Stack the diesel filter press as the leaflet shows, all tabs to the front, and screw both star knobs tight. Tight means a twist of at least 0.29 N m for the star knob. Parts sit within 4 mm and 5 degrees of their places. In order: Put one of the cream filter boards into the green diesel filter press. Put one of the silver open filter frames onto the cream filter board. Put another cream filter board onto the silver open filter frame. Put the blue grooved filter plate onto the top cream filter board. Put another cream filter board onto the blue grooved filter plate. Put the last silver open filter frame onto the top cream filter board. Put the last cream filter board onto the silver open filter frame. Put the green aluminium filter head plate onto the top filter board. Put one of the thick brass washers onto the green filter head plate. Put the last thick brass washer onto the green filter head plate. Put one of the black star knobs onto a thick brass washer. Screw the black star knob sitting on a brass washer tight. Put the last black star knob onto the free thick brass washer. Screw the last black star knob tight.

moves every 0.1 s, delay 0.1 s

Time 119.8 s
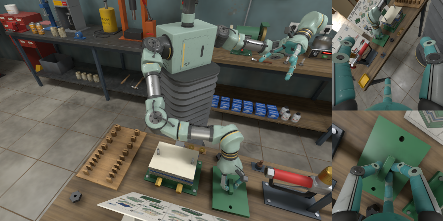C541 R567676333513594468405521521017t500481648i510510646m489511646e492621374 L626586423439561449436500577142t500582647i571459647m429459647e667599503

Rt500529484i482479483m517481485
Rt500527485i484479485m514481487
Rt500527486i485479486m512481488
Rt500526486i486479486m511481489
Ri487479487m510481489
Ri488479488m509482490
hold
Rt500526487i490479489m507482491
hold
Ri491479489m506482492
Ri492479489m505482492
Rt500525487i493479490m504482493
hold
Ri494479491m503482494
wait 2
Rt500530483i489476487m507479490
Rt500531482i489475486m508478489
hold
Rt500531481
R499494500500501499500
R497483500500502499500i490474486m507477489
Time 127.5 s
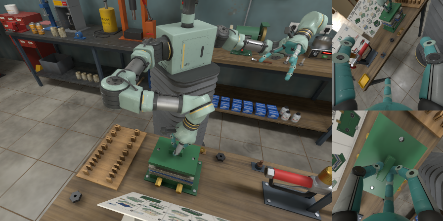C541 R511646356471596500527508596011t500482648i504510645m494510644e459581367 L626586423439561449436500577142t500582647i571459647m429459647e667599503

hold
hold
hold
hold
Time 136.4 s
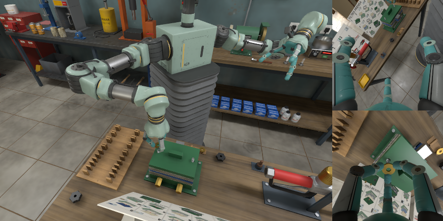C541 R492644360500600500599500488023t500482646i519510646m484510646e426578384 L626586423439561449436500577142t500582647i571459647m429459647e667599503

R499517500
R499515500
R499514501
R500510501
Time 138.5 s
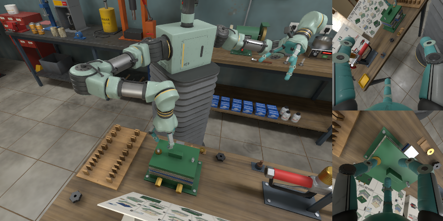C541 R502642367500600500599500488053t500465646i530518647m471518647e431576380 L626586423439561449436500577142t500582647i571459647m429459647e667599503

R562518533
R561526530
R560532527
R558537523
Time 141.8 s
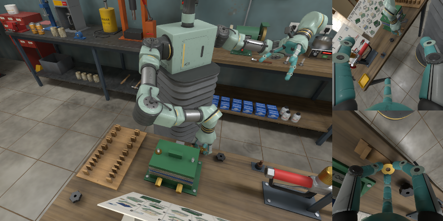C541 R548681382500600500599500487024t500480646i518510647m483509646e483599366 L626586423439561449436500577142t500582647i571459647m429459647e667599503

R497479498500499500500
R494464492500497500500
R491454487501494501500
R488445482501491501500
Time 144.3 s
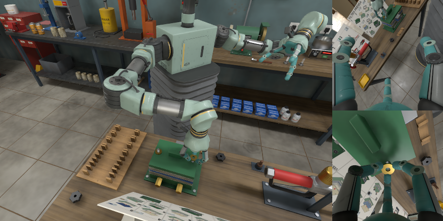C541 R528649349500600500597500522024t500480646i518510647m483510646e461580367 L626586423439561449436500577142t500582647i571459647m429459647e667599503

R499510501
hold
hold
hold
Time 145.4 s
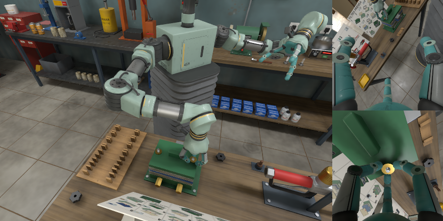C541 R528652349500600500597500522028t500478646i520511647m482510647e461582367 L626586423439561449436500577142t500582647i571459647m429459647e667599503

R508481502500480500500t500484500i513508499m486508500
R514486503500467500500i512507500
R520494506500456500500i508505500
R525498507500449500500
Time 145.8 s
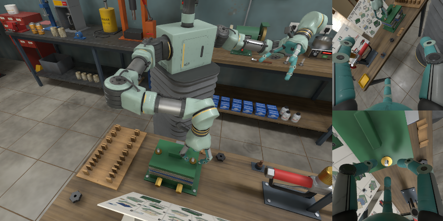C541 R530647349500600500593500538054t500464646i530517646m470517647e462580367 L626586423439561449436500577142t500582647i571459647m429459647e667599503

R530500510500446500500
R534503513500445500500
R540508518500445500500
R544514523500445500500
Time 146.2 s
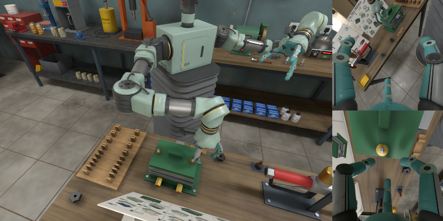C541 R539647351500600500559500581061t500461646i534519647m467519647e470583365 L626586423439561449436500577142t500582647i571459647m429459647e667599503

R548522529500445500500
R547529533500445500500
R544533535500445500500
R540534534500445499500
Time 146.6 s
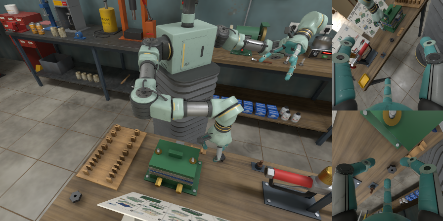C541 R554653359499600500503500600061t500461646i534519647m467519647e484591365 L626586423439561449436500577142t500582647i571459647m429459647e667599503

R533531530500448499500t500500501
R526528524500453499500
R517525517499465499500
R510523511499477499500
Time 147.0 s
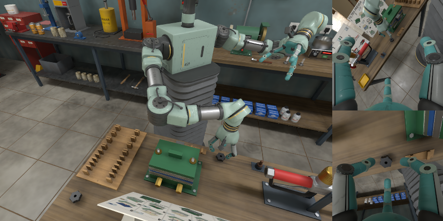C541 R565663368499600500449499586061t500461647i534519647m467519647e495602367 L627586423439561449436500577142t500582647i571459647m429459647e667599503

R504516506500488499500
R501509502500495499500
hold
hold
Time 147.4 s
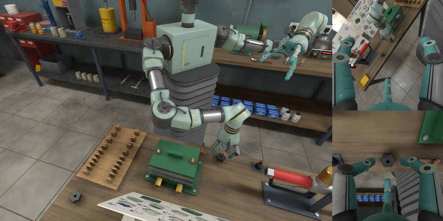C541 R568669371500600500432500574061t500461647i534519647m467519647e498607369 L626586423439561449436500577142t500582647i571459647m429459647e667599503

R498499501
hold
R498500501t500505500i496498500m504498500
R498510500t500506500
R498520500t500506500i496498500m504498500
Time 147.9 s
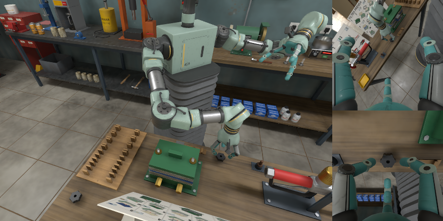C541 R568670371500600500432500573057t500464647i532519647m468518647e498608369 L626586423439561449436500577142t500582647i571459647m429459647e667599503

R499527500t500506500i496498500m504498500
R499527500t500506500i496498500m504498500e502523509
R499520500t500506500i496497500m504498500
Rt500506500i496497500m504497500
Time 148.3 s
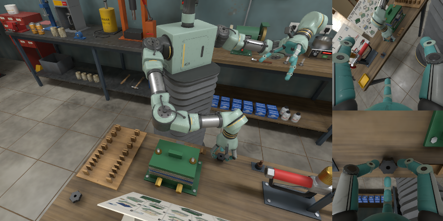C541 R568678371500600500432500574045t500472647i528516647m473516647e498613371 L626586423439561449436500577142t500582647i571459647m429459647e667599503

Rt500506500i496498500m504497500
Rt500506500i496498500m504497500
Rt500506500i496498500m504498500
Rt500501499i499499500m501500500
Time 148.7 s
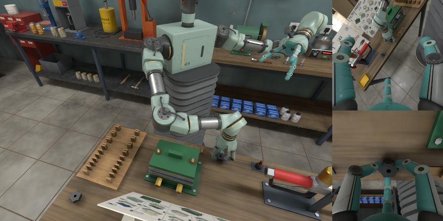C541 R568680370500600500432500574034t500478648i523514647m477513647e498615372 L626586423439561449436500577142t500582647i571459647m429459647e667599503

Rt500509496i490494496m510494496
Rt500516492i480488490m520488490
Rt500522488i473484484m527484483
Rm526485484
Rt500521489i475485485m525485485
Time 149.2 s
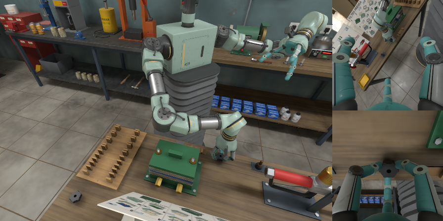C541 R568680370500600500432500574030t500480646i522513646m479512646e498615372 L626586423439561449436500577142t500582647i571459647m429459647e667599503

hold
R499497501500499500500
R497489500
R493479498500496500500
R483467492500490500500
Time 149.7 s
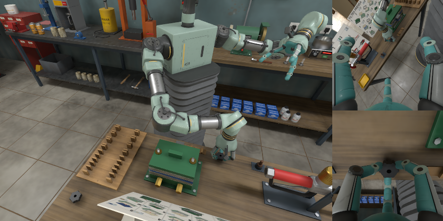C541 R568679370500600500432500573030t500480646i521513646m479513646e498615372 L626586423439561449436500577142t500582647i571459647m429459647e667599503

R473459486500481501500
R465452480500474500500
R461448477500470500500
R458446475500468499500
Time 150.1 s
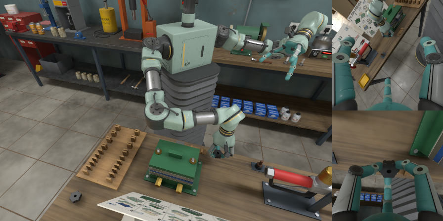C541 R560666366500600500419500558030t500480646i521513646m479512646e491608369 L626586423439561449436500577142t500582647i571459647m429459647e667599503

R457446474500468499500
R454449474500469499500
R452451474500470500500
R449455474500472500500
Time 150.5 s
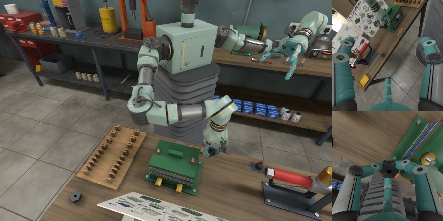C541 R547650358501600499404502528030t500480646i521513646m479512646e478599366 L626586423439561449436500577142t500582647i571459647m429459647e667599503

R449461476500474501500
R455473480500479501500
R464485485500484501500
R478494491
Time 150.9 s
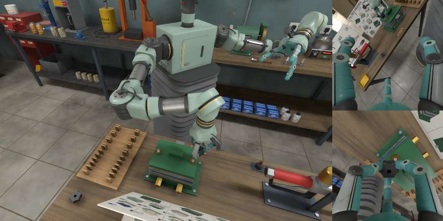C541 R532639351501600500400501501030t500480646i521513646m479512646e465592367 L626586423439561449436500577142t500582647i571459647m429459647e667599503

R488499496
R496499499500498501500
Rt500520490i475484485m524484485
hold
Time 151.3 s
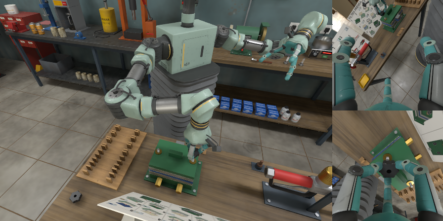C541 R528639349500600500400500495030t500480646i521513646m479512646e461592368 L626586423439561449436500577142t500582647i571459647m429459647e667599503

hold
R500506501
R501512502
R501517502
R501516502
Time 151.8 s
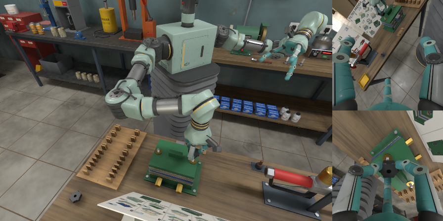C541 R528640349500600500400500495030t500480646i521513646m479512646e461593368 L626586423439561449436500577142t500582647i571459647m429459647e667599503

R500514502
R500510502
R499506501
hold
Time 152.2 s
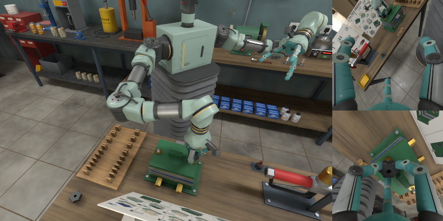C541 R529645349500600500400500495030t500480646i521513646m479512646e461596368 L626586423439561449436500577142t500582647i571459647m429459647e667599503

R499500501
hold
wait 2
R499501501t500521489i474483483m525483484
R499503500i473483483m526483484
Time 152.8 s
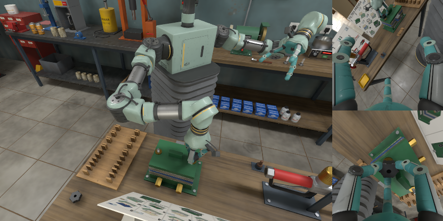C541 R529646349500600500400500495030t500480646i521513646m479512646e461597368 L626586423439561449436500577142t500582647i571459647m429459647e667599503

R499504500
R500503500500504500500
R500502501500523500500
R500500500500546500500
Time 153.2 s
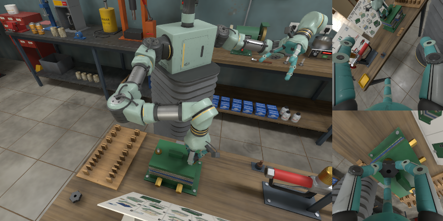C541 R529648349500600500400500495030t500480646i521513646m479512646e461598368 L626586423439561449436500577142t500582647i571459647m429459647e667599503

R500500500500565500500e502491498
R500500500500574500500
R500500500500577499500
R499500500500578499500
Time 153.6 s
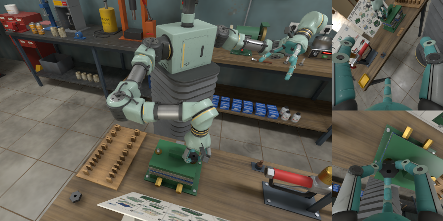C541 R529648349500600500413500549030t500480646i521512646m479512646e461595368 L626586423439561449436500577142t500582647i571459647m429459647e667599503

R499500500500578499500
R499500500500578500500
R499500500500578500500
R499500500500578500500t500522489m525482484
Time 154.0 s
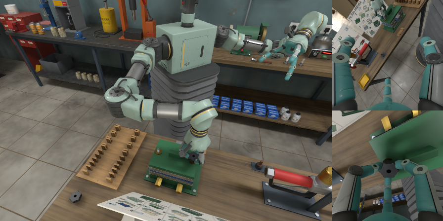C541 R529648349500600500478500597030t500480646i522512646m480512646e460590367 L626586423439561449436500577142t500582647i571459647m429459647e667599503

R499500500500578499500
R499500500500578499500
R499500500500578499500
R499500500501578499500
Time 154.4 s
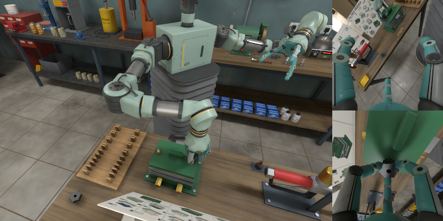C541 R528648348500600499557500582030t500480646i522512646m480512646e460585367 L626586423439561449436500577142t500582647i571459647m429459647e667599503

R499500500501578499500
R499500501501578499500
R499500501500578500500
R499500501500578500500
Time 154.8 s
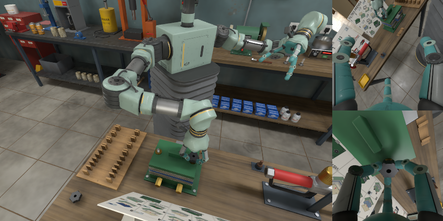C541 R528648349500600500599500513030t500480646i522512646m480512646e460580367 L626586423439561449436500577142t500582647i571459647m429459647e667599503

R500500501500578500500
R500500501500578499500
R500500501500578499500
R500500501500578499500m524482484
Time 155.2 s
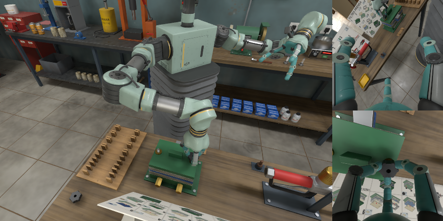C541 R528648349500600500576500435030t500479646i522511646m480511646e461575367 L626586424439561449436500577142t500582647i571459647m429459647e667599503

R500500501500578500500
R500500501500578500500
R501500501500578500500
R501500501500578500500
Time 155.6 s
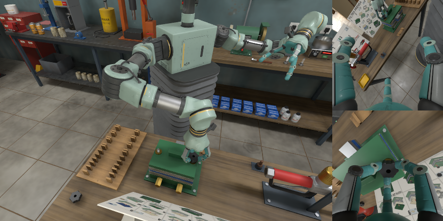C541 R528648350500600500503500400030t500479646i521512646m479511646e462570367 L626586423439561449436500577142t500582647i571459647m429459647e667599503

R501500501500578500500
R501500501500574500500
R500500501499555500500
R500500501499532500500
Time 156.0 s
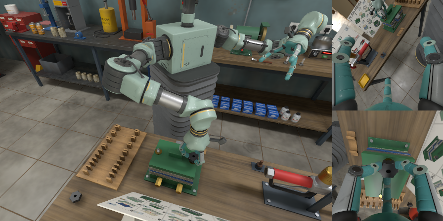C541 R529648350500600500428501430030t500480646i521512646m479511646e464565368 L626586423439561449436500577142t500582647i571459647m429459647e667599503

hold
R499500501500504500500
hold
hold
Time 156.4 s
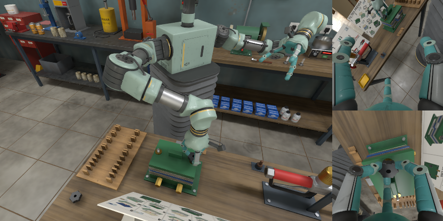C541 R529648349500600500412500453030t500480646i521512646m479511646e465563368 L626586423439561449436500577142t500582647i571459647m429459647e667599503

R499498501t500517492i480486489m520487489
R499496501t500506498i493495497m507495497
R499493500t500499500i501500500m499500500
R499489500500496500500t500498500i502501500m498501500
R499487499500476500500t500497500i502501500m498501500
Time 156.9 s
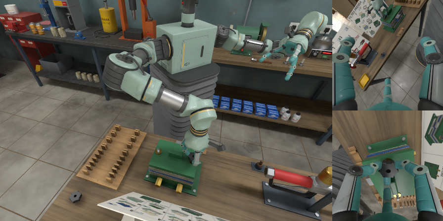C541 R529648349500600500412500453032t500478647i522513646m478511646e465563368 L626586423439561449436500577142t500582647i571459647m429459647e667599503

R499487499499454500500t500497500i503502500m498502500
R499491500499434500500t500489499i508505500m493505500
R499496500500425500500i506503500m495504500
R499498500500422500500t500493500m496503500
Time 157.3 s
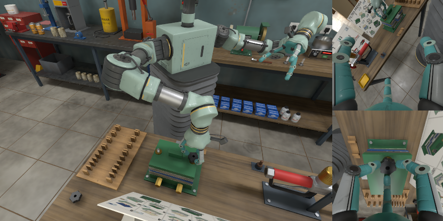C541 R529644349500600500434500425042t500472647i526515646m474514646e464563368 L626586424439561449436500577142t500582647i571459647m429459647e667599503

R499499500500422500500
R498499501500421500500
R499499501500421500500
R499499501499421500500
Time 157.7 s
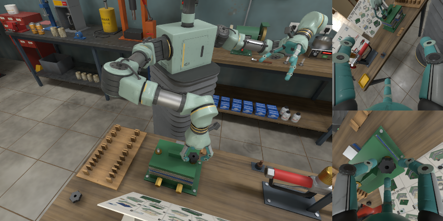C541 R529644349500600500512500401053t500465647i530517646m470517646e462569368 L626586423439561449436500577142t500582647i571459647m429459647e667599503

R499499501499421500500
R499499501499421500500
R499499501500421501500
R499499501500421501500
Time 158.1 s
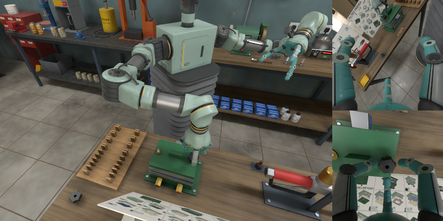C541 R529644349501600500583499443053t500465647i530517646m470517646e460575367 L626586423439561449436500577142t500582647i571459647m429459647e667599503

R499499501500421500500
R499499501500421500500
R499499501500421500500
R499499501499421500500
